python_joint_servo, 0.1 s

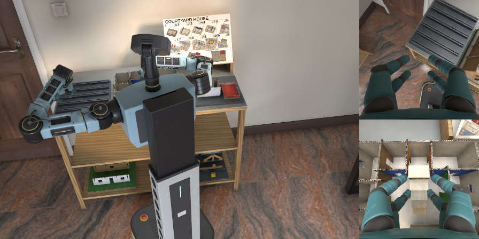R joints 69 39 -72 113 -139 99 -5, 535 -155 154, 54 -20 -82, -34 -94 0, 46, tips 19 -31 131, 19 31 131, -19 23 134, -19 -23 134. L joints 109 88 -90 132 -103 84 -36, 450 339 261, 52 9 -85, 18 -98 0, 35, tips 19 26 131, 19 -26 131, -19 -26 131, -19 26 131. Torso joints 672. Base. Camera -1118 421 1307, 69 -32 -65, -45 -89 -4
right.servo_j([1.204, 0.677, -1.256, 1.981, -2.430, 1.729, -0.091])
right.gripper.move(0.046)
right.move_thumb(0.019, -0.031, 0.131)
right.move_index(0.019, 0.031, 0.131)
right.move_middle(-0.019, 0.023, 0.134)
right.move_ring(-0.019, -0.023, 0.134)
left.servo_j([1.902, 1.533, -1.577, 2.304, -1.797, 1.474, -0.628])
left.gripper.move(0.035)
left.move_thumb(0.019, 0.026, 0.131)
left.move_index(0.019, -0.026, 0.131)
left.move_middle(-0.019, -0.026, 0.131)
left.move_ring(-0.019, 0.026, 0.131)
torso.move(0.672)
base.move(0.000, 0.000, 0.000)

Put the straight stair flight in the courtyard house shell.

right.servo_j([1.143, 0.689, -1.304, 1.965, -2.496, 1.650, -0.065])
right.move_index(0.019, 0.031, 0.132)
right.move_middle(-0.019, 0.017, 0.133)
right.move_ring(-0.019, -0.017, 0.133)
left.servo_j([1.902, 1.533, -1.578, 2.303, -1.797, 1.473, -0.629])
left.gripper.move(0.036)
